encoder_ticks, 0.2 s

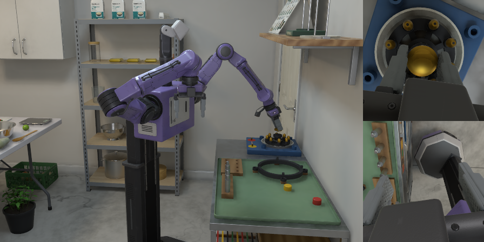R joints 152 73 67 120 65 147 -135, 345 -295 359, 0 0 -100, -81 -59 0, 94. L joints 154 19 -23 109 -21 -17 30, 503 497 132, 36 23 -91, 55 -84 0, 43. Torso joints 757. Base. Camera 1026 -1559 705, -48 84 -25, 87 49 0
3775,2876,2809,3416,2790,3716,517,94,3796,2269,1781,3290,1812,1849,2387,43,757,0,0,2048

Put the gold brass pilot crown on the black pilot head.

3775,2876,2808,3416,2790,3716,516,94,3775,2270,1783,3288,1808,1871,2386,33,757,0,0,2048
